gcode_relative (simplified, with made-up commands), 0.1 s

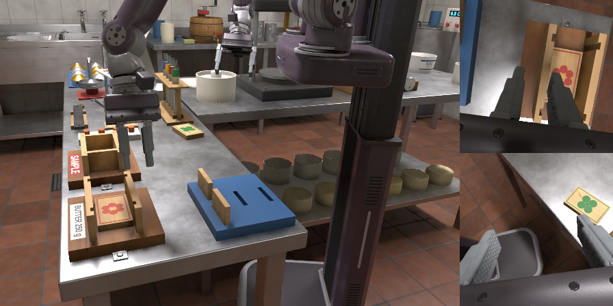R 278 -66 185, 7 68 -73, 100 -8 2, 94. L 426 502 119, -16 37 -91, 91 40 0, 30. Base. Camera 231 1138 413, 4 -92 -39, -100 -6 3

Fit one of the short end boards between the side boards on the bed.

T2 G91 G1 X-17.8 Y-11.3 Z0.4 A0.6 B0.3 C0.3 S30.1
